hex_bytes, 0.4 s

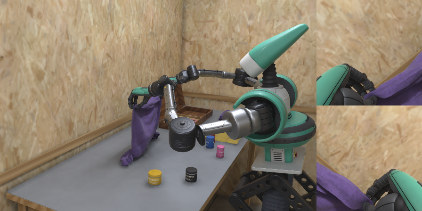R 16 416 1713, -38 91 13, -87 -40 29, 0, tips 15 43 122, 19 59 125, 4 57 125, -12 53 122, -28 54 109. L -92 418 1488, -34 91 23, 76 41 -51, 0, tips 18 -43 122, 24 -59 126, 3 -57 125, -12 -53 121, -28 -54 109. Base. Camera 690, 1 26 96, 100 -2 0

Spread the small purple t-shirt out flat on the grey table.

7CCA366B06F17FB81FFFF8008008008008008008008008008008008008008008007BC5AE6CA90F82182BFFF800800800800800800800800800800800800800800800800800800
